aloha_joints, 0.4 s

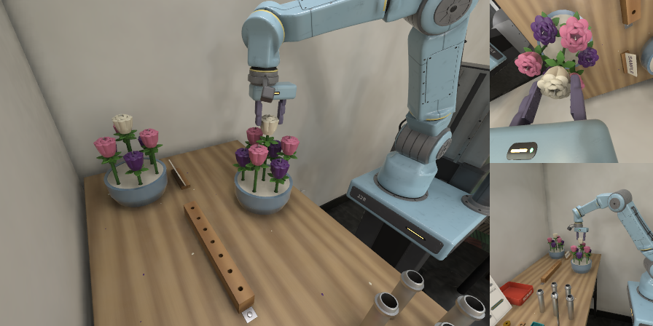R joints -3 27 -36 85 -6 87 45, 546 -180 258, 2 5 -100, 96 -29 0, 45. Torso joints 504. Base. Camera 870 260 482, -45 -71 -54, -85 52 3
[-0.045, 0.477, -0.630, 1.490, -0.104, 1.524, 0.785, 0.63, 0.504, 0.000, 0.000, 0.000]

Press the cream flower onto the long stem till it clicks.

[-0.044, 0.484, -0.628, 1.511, -0.085, 1.491, 0.790, 0.54, 0.504, 0.000, 0.000, 0.000]
